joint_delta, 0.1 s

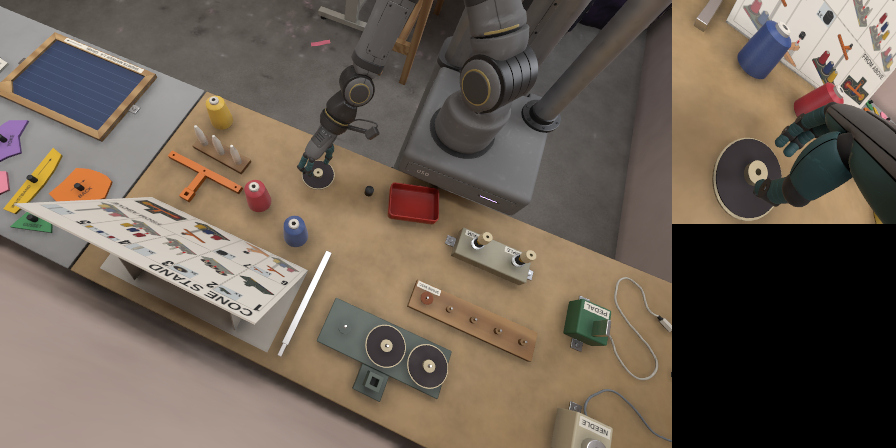R joints 124 36 51 141 -19 -8 -37, 237 -279 47, 0 0 -100, 88 -47 0, 38, tips 13 14 105, 18 65 105, 4 64 105. Torso joints 574. Base. Camera 620 -101 761, -35 -10 -93, -40 91 5

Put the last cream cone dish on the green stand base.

R446539432489497459479501t500500500i500500500m500500500 B500500500
